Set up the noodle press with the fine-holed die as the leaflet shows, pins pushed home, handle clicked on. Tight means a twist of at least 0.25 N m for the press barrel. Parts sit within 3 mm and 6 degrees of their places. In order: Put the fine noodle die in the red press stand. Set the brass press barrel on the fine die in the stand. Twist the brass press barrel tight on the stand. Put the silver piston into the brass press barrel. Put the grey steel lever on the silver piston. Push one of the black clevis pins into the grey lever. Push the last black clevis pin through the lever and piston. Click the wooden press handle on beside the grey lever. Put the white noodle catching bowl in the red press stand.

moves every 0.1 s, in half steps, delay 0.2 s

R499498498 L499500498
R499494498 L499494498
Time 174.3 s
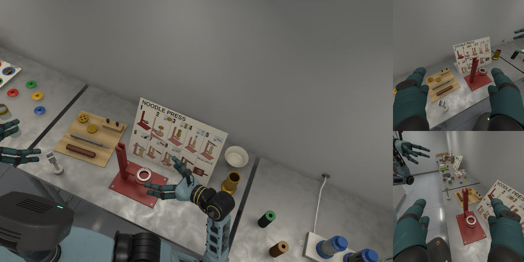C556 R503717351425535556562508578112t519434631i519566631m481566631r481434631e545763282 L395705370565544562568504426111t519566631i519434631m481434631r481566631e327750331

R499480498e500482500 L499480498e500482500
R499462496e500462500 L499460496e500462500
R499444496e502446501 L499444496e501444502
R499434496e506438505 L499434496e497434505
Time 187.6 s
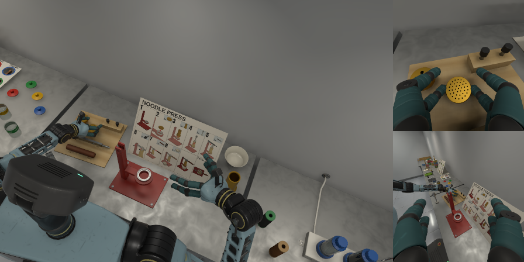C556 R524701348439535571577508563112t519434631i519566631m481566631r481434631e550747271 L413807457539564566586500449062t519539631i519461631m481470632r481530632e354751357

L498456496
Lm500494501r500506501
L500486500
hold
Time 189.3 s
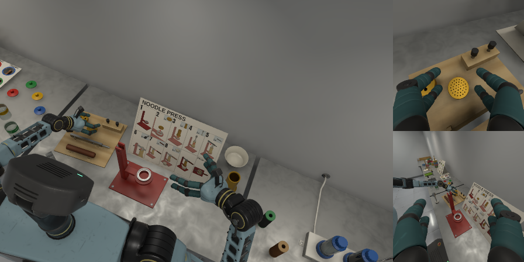C556 R524700348439535571577508563112t519434631i519566631m481566631r481434631e550747271 L412803456550570551571500430062t519539631i519461631m481461631r481539631e351743363

hold
hold
L503506501
L503514503
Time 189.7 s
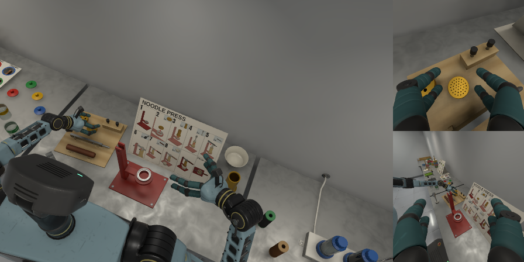C556 R524700348439535571577508563112t519434631i519566631m481566631r481434631e550747271 L412803456551571550570500429062t519539631i519461631m481461631r481539631e351743363

L506522504
L506526504
L505524502
L503522503
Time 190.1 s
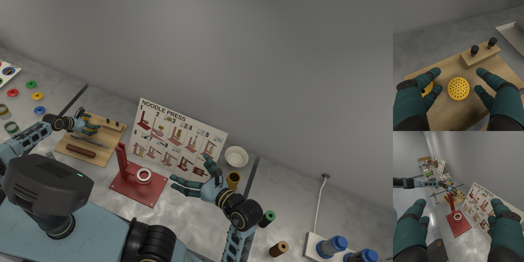C556 R524700348439535571577508563112t519434631i519566631m481566631r481434631e550747271 L413806457551571549570500429062t519539631i519461631m481461631r481539631e354744364

hold
hold
hold
hold
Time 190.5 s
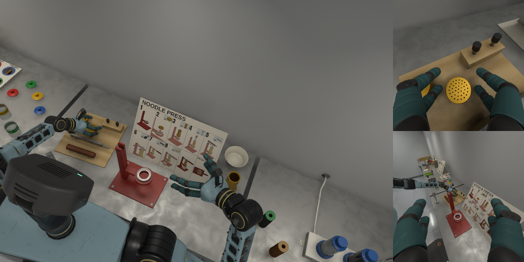C556 R524700348439535571577508563112t519434631i519566631m481566631r481434631e550747271 L414809458551571550570500429062t519539631i519461631m481461631r481539631e356745364

Lm500508500r500492500
Lm500512500r500488500
hold
Lr500493500
Lm500506499r500491499
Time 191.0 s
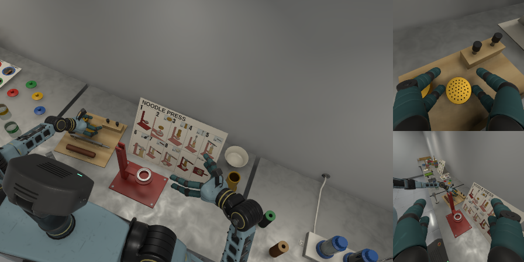C556 R524700348439535571577508563112t519434631i519566631m481566631r481434631e550747271 L414809458551571550570500429062t519539631i519461631m481469631r481532631e356746364

Lm500510499r500487499
Lm500513498r500485498
Lm500516497r500484497
Lm500517496r500483496
hold
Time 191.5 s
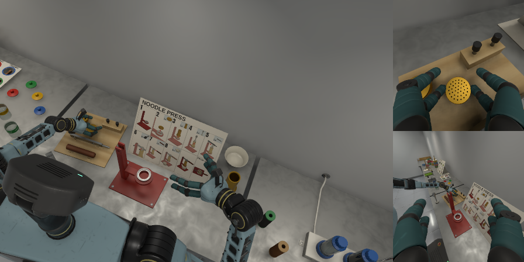C556 R524700348439535571577508563112t519434631i519566631m481566631r481434631e550747271 L414809458551571550570500429062t519539631i519461631m481470632r481530632e356746364

hold
L499488498
L499476498
L499460498
L498452496
L498450496
L498456496
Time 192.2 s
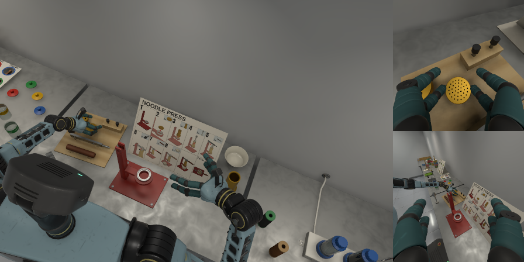C556 R524701348439535571577508563112t519434631i519566631m481566631r481434631e550747271 L414806458550571550570500429062t519539631i519461631m481470632r481530632e354744364

L499470498
hold
L499492498
hold
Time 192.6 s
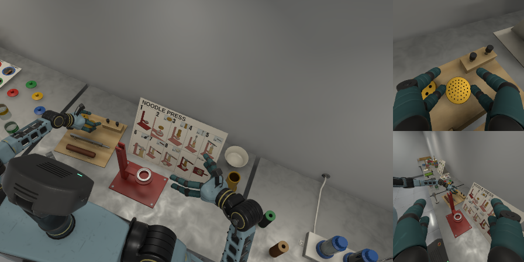C556 R524700348439535571577508563112t519434631i519566631m481566631r481434631e550747271 L414800457550571550570500429062t519539631i519461631m481470632r481530632e352742364

hold
hold
L520480491
L541460484500498500500
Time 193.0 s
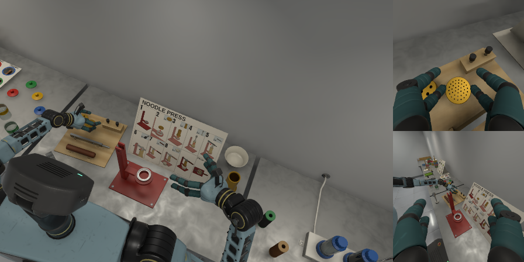C556 R524700348439535571577508563112t519434631i519566631m481566631r481434631e550747271 L414799457551571550570500429062t519539631i519461631m481470632r481530632e351742364

L567438474502496499500
L585422469
L595414464503496497500
L601412461503494497500e522496519
